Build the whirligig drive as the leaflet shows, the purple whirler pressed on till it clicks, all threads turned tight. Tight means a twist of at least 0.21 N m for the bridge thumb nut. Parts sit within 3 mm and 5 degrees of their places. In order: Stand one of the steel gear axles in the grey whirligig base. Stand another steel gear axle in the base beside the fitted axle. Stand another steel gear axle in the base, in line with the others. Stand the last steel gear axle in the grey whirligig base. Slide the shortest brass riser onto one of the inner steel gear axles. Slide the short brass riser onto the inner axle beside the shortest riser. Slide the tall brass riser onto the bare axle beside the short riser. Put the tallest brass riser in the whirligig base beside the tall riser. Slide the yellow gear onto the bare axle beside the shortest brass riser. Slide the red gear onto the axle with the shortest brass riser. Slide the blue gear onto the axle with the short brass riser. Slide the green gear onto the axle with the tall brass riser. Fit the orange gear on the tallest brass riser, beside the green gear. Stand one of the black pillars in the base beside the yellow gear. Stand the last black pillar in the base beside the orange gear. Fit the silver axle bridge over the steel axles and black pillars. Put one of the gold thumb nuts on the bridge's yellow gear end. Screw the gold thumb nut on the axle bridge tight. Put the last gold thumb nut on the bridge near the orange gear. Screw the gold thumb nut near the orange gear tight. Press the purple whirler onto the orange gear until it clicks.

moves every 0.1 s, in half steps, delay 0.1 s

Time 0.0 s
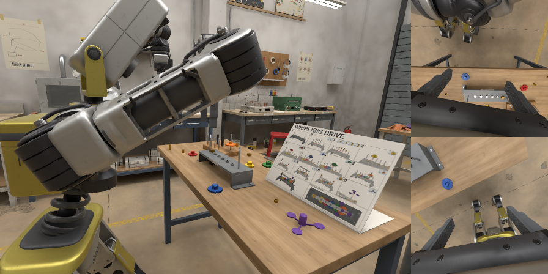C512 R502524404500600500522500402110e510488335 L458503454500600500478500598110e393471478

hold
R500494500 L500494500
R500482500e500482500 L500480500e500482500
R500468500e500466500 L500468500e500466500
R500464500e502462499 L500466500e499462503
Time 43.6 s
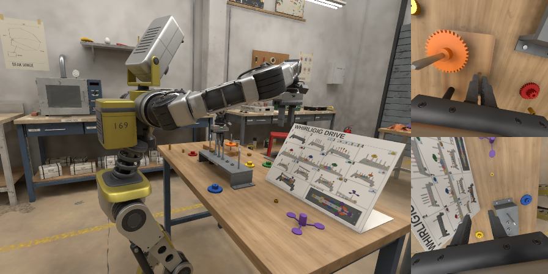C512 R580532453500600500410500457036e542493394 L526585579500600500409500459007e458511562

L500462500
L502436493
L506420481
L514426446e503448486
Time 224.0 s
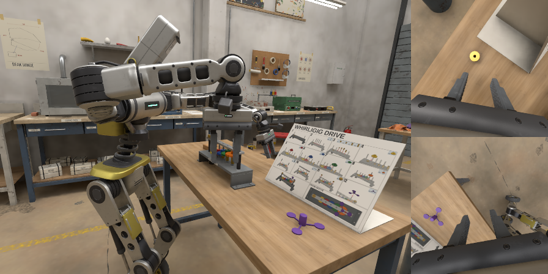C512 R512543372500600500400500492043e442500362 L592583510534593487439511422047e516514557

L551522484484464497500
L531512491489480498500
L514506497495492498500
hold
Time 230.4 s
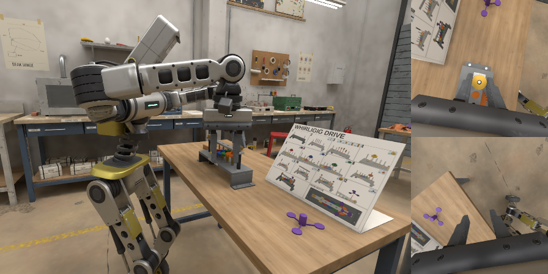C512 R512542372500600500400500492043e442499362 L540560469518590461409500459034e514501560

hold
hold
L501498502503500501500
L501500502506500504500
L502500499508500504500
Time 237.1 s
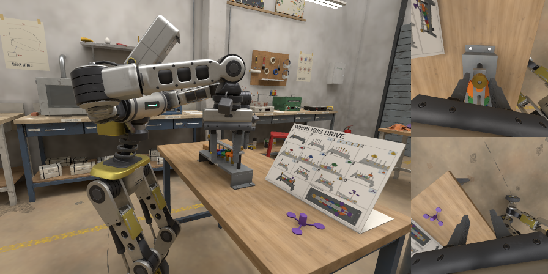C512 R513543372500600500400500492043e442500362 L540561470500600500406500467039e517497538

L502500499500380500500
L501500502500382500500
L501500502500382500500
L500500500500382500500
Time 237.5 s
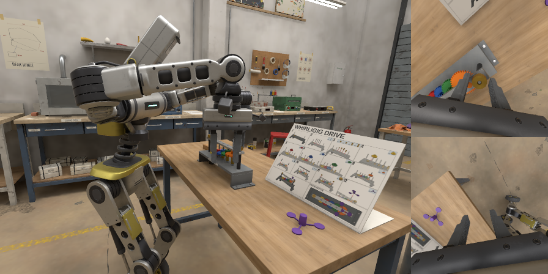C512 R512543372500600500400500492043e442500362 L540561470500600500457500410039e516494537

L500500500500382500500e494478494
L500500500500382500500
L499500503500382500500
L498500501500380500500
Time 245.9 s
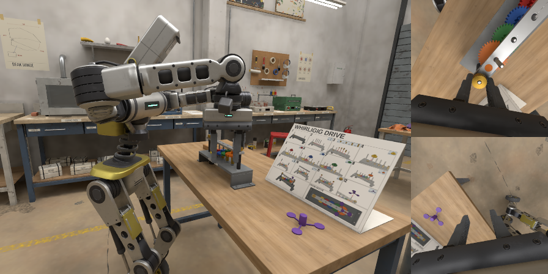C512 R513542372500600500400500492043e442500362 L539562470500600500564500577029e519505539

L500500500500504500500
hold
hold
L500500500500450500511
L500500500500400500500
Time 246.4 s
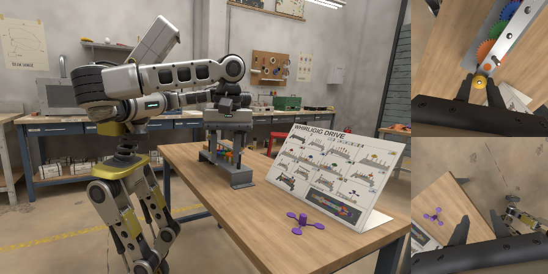C512 R512543372500600500400500492043e442500362 L539562470500600500572500569029e519505539

L499500498500382500500
L499500498500382500500e497488499
L499500498500382500500
L500500500500382500500
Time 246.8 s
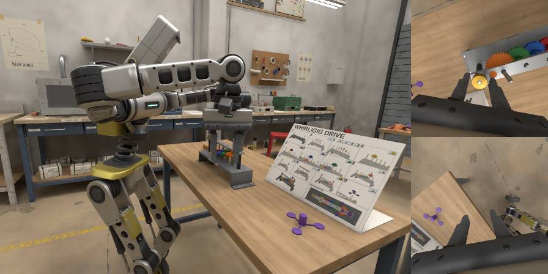C512 R512543372500600500400500492043e442500362 L539562470500600500499500600040e518503539

L502498499500382500500
L502500499500380500500e497484497
L499500498500380500500
L500500500500382500500
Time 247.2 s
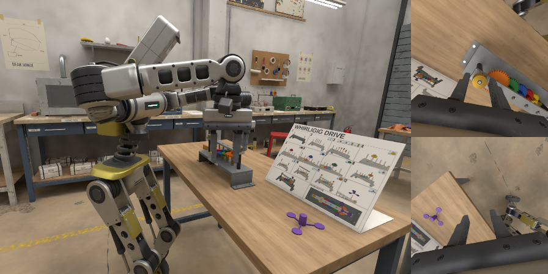C512 R512542372500600500400500492043e442500362 L540562470500600500421500562040e518501538

L502500499500382500500
L503500501500382500500
L501500502500382500500e496482499
L500500500499380498500
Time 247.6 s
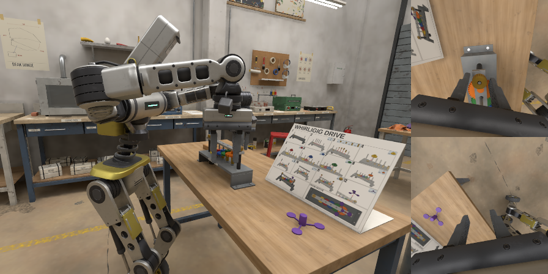C512 R513542372500600500400500492043e442500362 L540562470500600500401500489040e517499538

L500500500500380500500
L500500500500382500500
L500500500500382500500
L501500502500382500500
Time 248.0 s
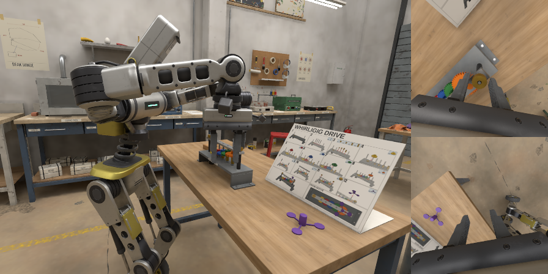C512 R512543372500600500400500492043e442500362 L540562470500600500447500415040e517495537

L501498502500382500500e494478494
L498500501500382500500
L498500501500382500500
L501500502500380500500
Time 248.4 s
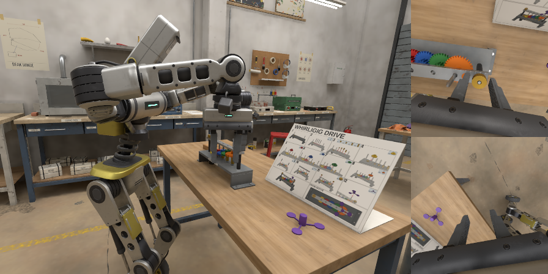C512 R512542372500600500400500492043e442499362 L540562470500600500543500410040e515491536

L500500500500380500500
L498500501500398500460
L500500500500482500500
L502500499500570500500e503508501
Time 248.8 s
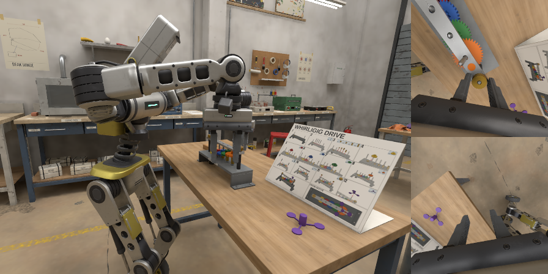C512 R512543372500600500400500492043e442499362 L540562470500600500596500473029e514488535

L502500499500610500500
L502500499500618500500
L502500499500620500500
L502500499500620500500
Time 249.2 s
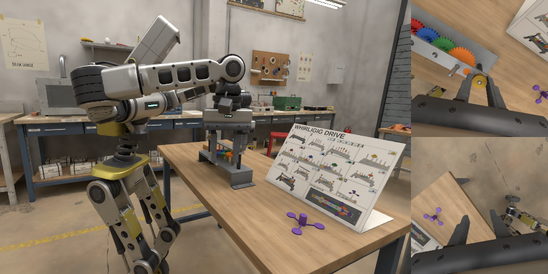C512 R512543372500600500400500492043e442500362 L540562470500600500558500419029e515491536

L499500498500618500500
L499500498500618500500
L499500498500618500500e503510501
L499500498500618500500
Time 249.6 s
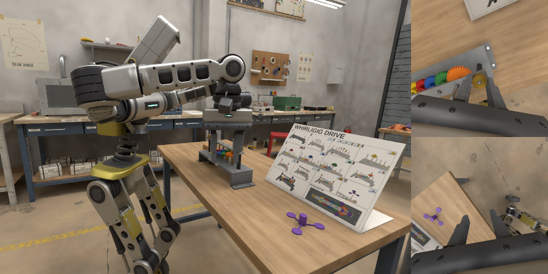C512 R513542372500600500400500492043e442500362 L540562470500600500473500404029e517495537

L499500498500620500500
L500500500500620500500
L500500500500618500500
L500500500500618500500
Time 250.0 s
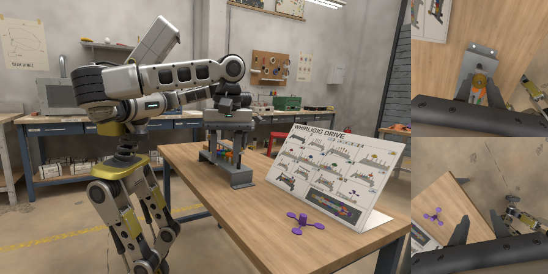C512 R513542372500600500400500492043e442500362 L540562470500600500408500462029e517498538

L500500500500620500500e502506499
L500500500500618500500
L500500500500618500500
L500500500500620500500
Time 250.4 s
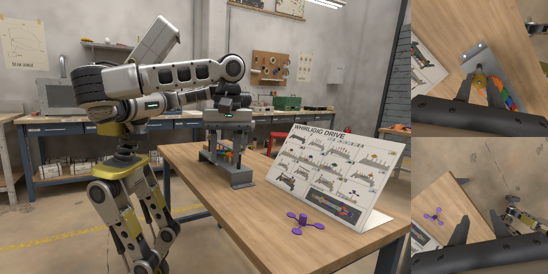C512 R512542372500600500400500492043e442500362 L539562470500600500412500548029e518500538

L500500500500620500500
L500500500500618500500
L500500500500618500500e501504502
L500500500500618500500
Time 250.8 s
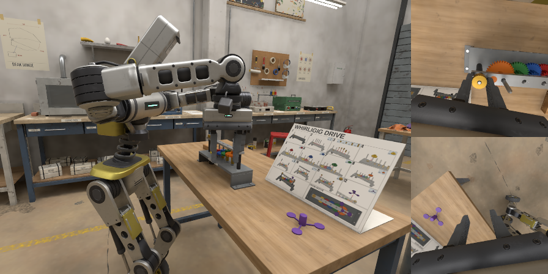C512 R512542372500600500400500492043e442500362 L539562470500600500482500598029e518503539

L500500500500620500500
L500500500500612500500
L500500500500570500500
hold
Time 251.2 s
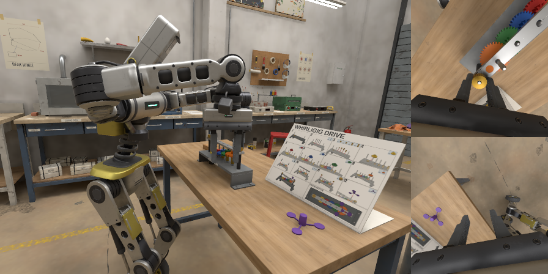C512 R513543372500600500400500492043e442500362 L539562470500600500557500582029e519505539

hold
hold
L500498500500450500511
L499498498500400500500e497488499
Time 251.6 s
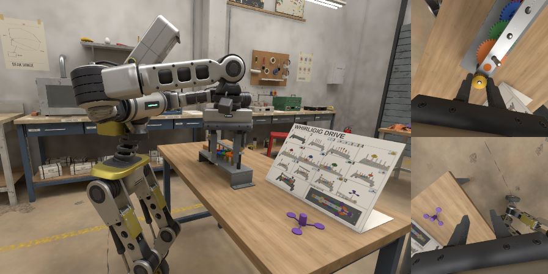C512 R512543372500600500400500492043e442500362 L539562470500600500572500569029e519505539

L499500498500384500500
L500500500500382500500
L500500500500380500500
L500500500500382500500
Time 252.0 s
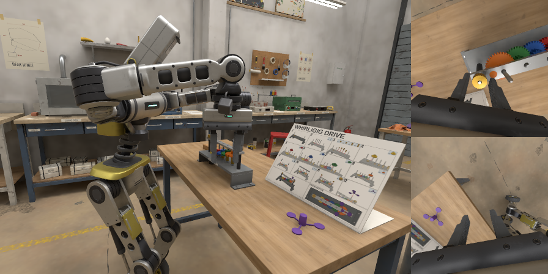C512 R512543372500600500400500492043e442500362 L539562470500600500500500600040e518503539

L501500497500382500500e497482497
L501500497500382500500
L500500500500382500500
L501500502499380498500
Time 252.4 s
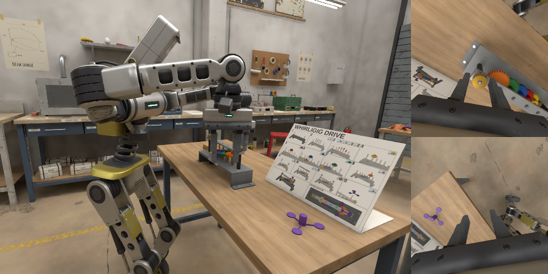C512 R513542372500600500400500492043e442499362 L540562470500600500429500570040e518500538

L502500499499380498500
L502500499500382500500
L500500500500382500500
L500500500500382500500e495482498
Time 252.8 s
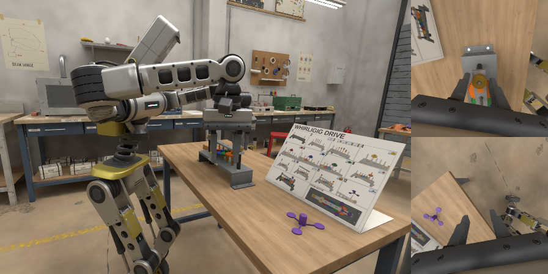C512 R512543372500600500400500492043e442500362 L540562470500600500401500488040e518499538

L501500502500382500500
L501500502500380500500
L500500500500380500500
L500500500500382500500
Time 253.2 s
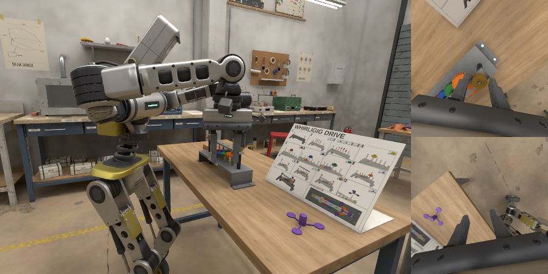C512 R512543372500600500400500492043e442500362 L540562470500600500457500410040e517495537

L500498500500382500500e494478494
L501500502500382500500
L501500502500382500500
L500500500500382500500
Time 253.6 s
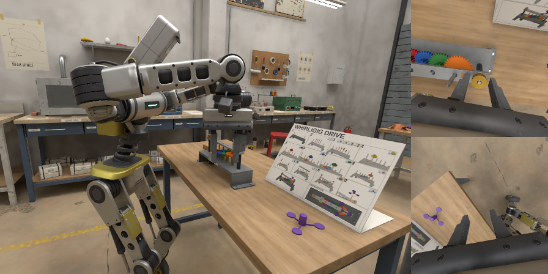C512 R513542372500600500400500492043e442499362 L540562470500600500533500406040e515491536

L498500501500382500500
L498500501500398500460
L500500500500480500500
L502500499500568500500
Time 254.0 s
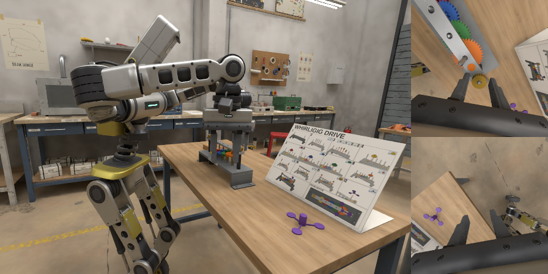C512 R512543372500600500400500492043e442500362 L540562470500600500596500473031e514488535

L502500499500610500500e506514504
L502500499500620500500
L501500497500620500500
L499500498500618500500
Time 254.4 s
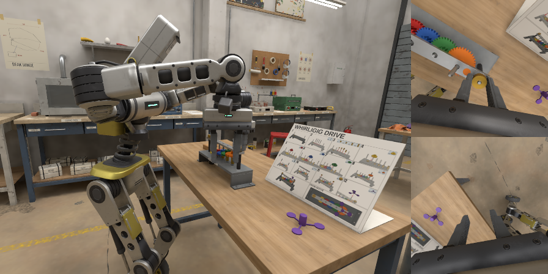C512 R512542372500600500400500492043e442499362 L540562470500600500558500418029e515491536

L499500498500618500500
L499500498500620500500
L499500498500620500500
L499500498500618500500e503510501
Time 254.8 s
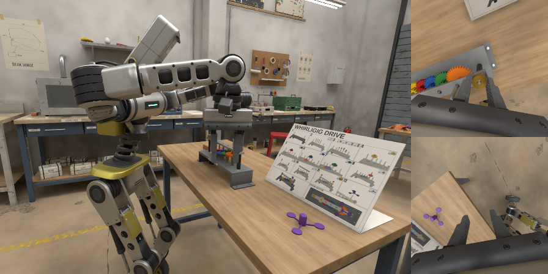C512 R513543372500600500400500492043e442499362 L540562470500600500472500404029e517495537

L499500498500618500500
L500500500500618500500
L500500500500618500500
L500500500500620500500
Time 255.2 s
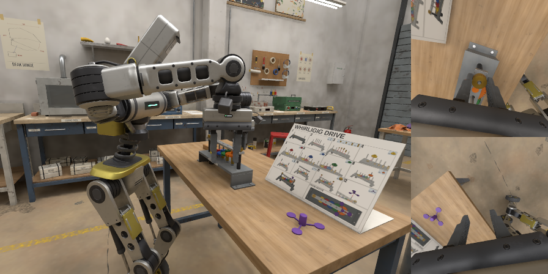C512 R512543372500600500400500492043e442499362 L540562470500600500408500461029e517498538

L500500500500620500500
L500500500500618500500e501506502
L500500500500618500500
L500500500500618500500
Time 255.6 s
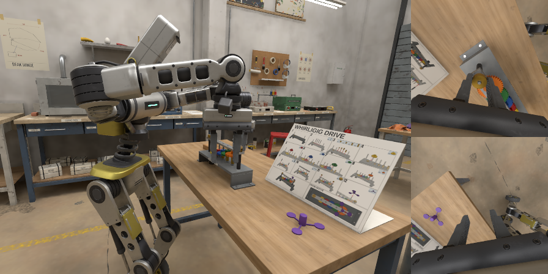C512 R512543372500600500400500492043e442500362 L539562470500600500412500548029e518501538

L500500500500620500500
L500500500500620500500
L500500500500618500500e501504502
L500500500500618500500
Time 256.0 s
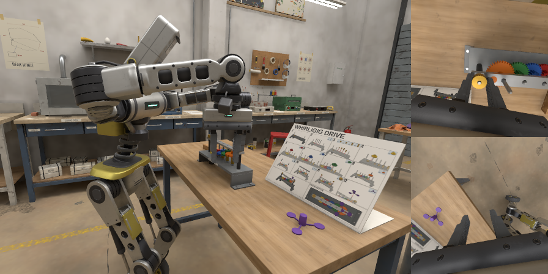C512 R512542372500600500400500492043e442500362 L539562470500600500483500598029e518504539

L500500500500620500500
L500500500500612500500
L500500500500568500500
L500500500500524500500
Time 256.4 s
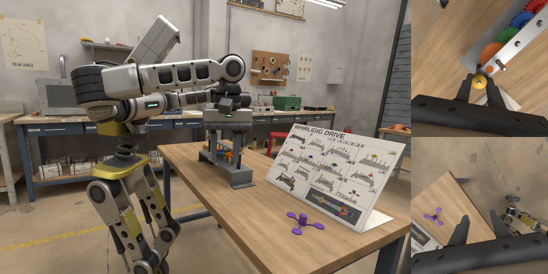C512 R513543372500600500400500492043e442499362 L539562470500600500564500577029e519505539

hold
hold
L500500500500454500511
L499500498500408500500
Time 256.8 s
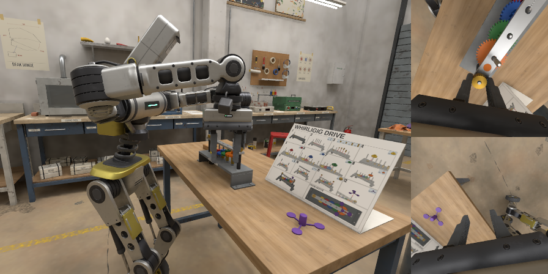C512 R512543372500600500400500492043e442499362 L539562470500600500572500569029e519505539

L499500498500392500500e497486499
L500500500500392500500
L500498500500392500500
L500500500500390500500
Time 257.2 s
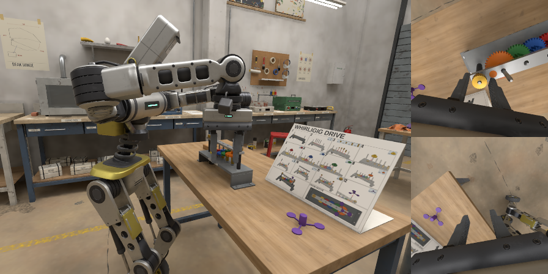C512 R512543372500600500400500492043e442500362 L539562470500600500506500600040e518503539

L501500497500390500500
L501500497500392500500
L500500500500392500500e497484497
L500500500500390500500
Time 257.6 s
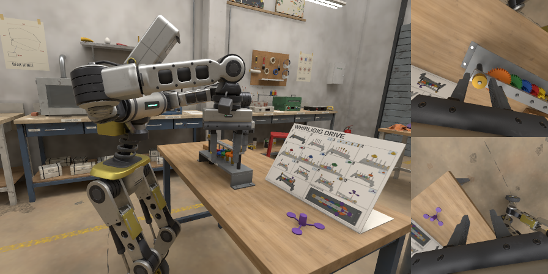C512 R512543372500600500400500492043e442500362 L539562470500600500431500572040e518502538

L500500500500390500500
L502500499499390498500
L502500499500390500500
L500500500500406500460
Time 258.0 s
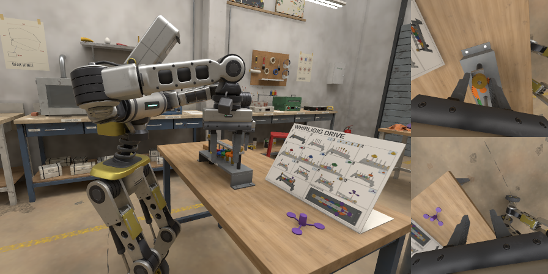C512 R512543372500600500400500492043e442500362 L540562470500600500400500498040e518499538

L500500500500478500500
L500500500500556500500
L500500500500590500500e501504502
L500500500500596500500
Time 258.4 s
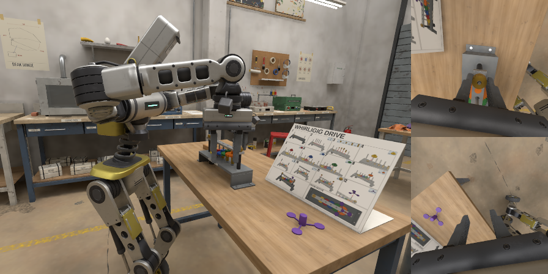C512 R513542372500600500400500492043e442500362 L540562470500600500404500471029e518499538

L500500500500598500500
L500500500500598500500
L500500500500598500500
L500500500500598500500
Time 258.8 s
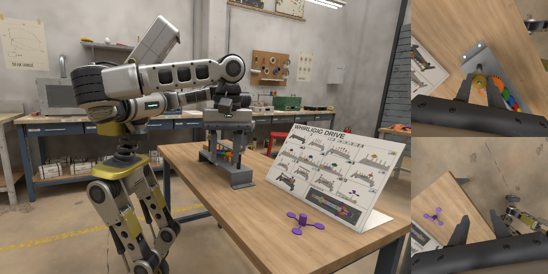C512 R512542372500600500400500492043e442500362 L539562470500600500413500550029e518501538

L500500500500598500500
L500500500500590500500e501502502
L500500500500558500500
L500500500500524500500
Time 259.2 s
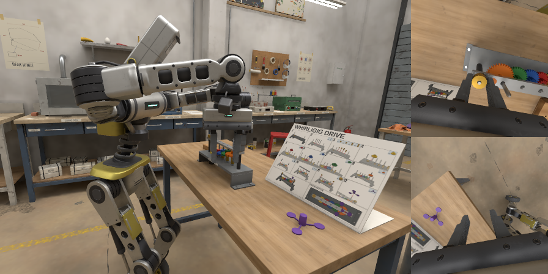C512 R512542372500600500400500492043e442499362 L539562470500600500459500591029e518503539

hold
hold
L500500500500524500500
L500500500500542500500
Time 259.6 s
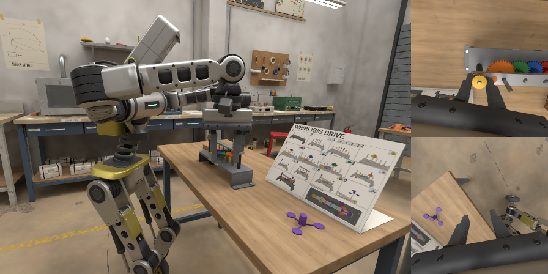C512 R512543372500600500400500492043e442499362 L539562470500600500476500597028e518503539

L500500500500534500500
hold
hold
L500500500500504500512
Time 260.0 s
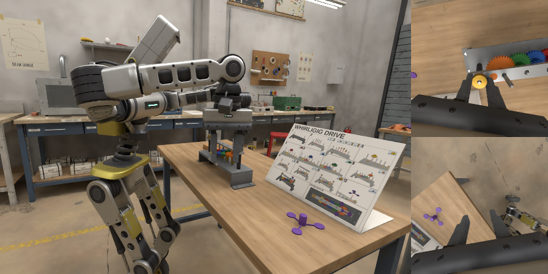C512 R512543372500600500400500492043e442499362 L539562470500600500495500600028e518503539

hold
hold
hold
R499502498500502500500 L498498501
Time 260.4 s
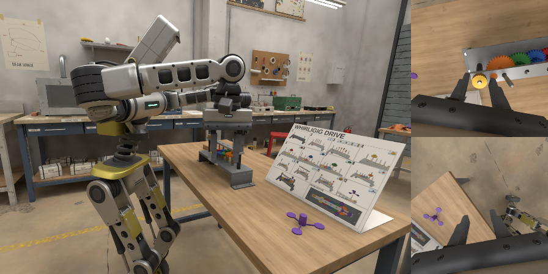C512 R512543372500600500400500492043e442499362 L539562470500600500496500600040e518503539

R494508489500508500500 L498484501
R487516475500518500500 L501466502
R478530457500532500500 L506444511
R470542441500544500500 L514430527500500500516
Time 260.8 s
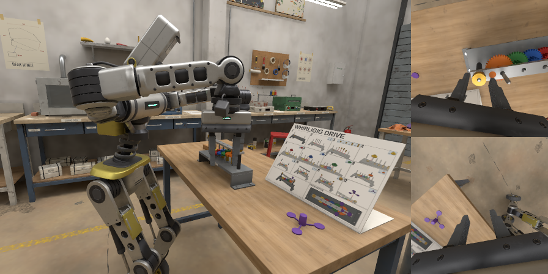C512 R511544369500600500400500499043e440500361 L539559470500600500496500600040e518502539

R460552425500554500500 L527438558
R455558416500562500500 L539456584500500500511
R455560412499564498500 L541472589
R455560412499564498500 L536482581501500502504e485494552
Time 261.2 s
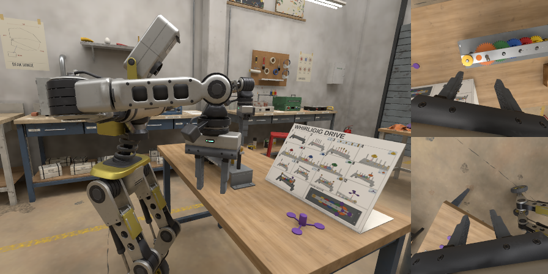C512 R503555354500600500408500538043e431506357 L545546482500600500496500600066e516497548

R454560413500564500500 L525490559
R454560413500564500500 L517494536
R454562413500564500500 L508498516
R454560414500564500500
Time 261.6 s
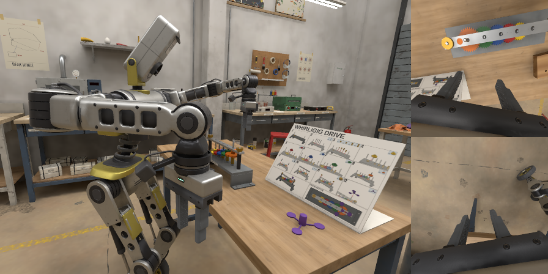C512 R494567337500600500432500573043e424512355 L550543495500600499497500600070e514497556

R460554423498556501500e500510500 L500500500
R465544434498548501500
R477530453499534498500
R485522471499522498500
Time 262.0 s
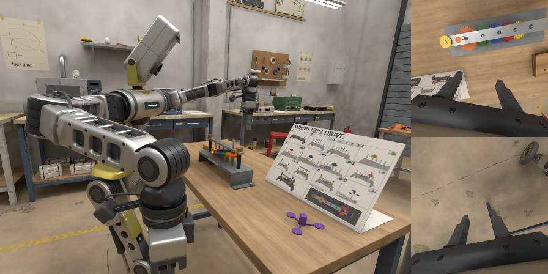C512 R484579319500600500471500596043e423515355 L551543496500600500497500600070e514497557

R495510485498510501500
hold
R500498500500500500500
hold
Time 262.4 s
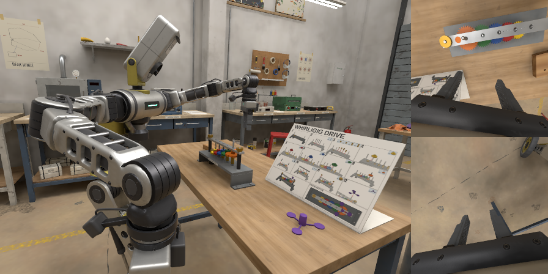C512 R482583313500600499485501599043e424516355 L551543496500600500496500600070e514497557

R500500500
B500500506
B500500518
B500500531
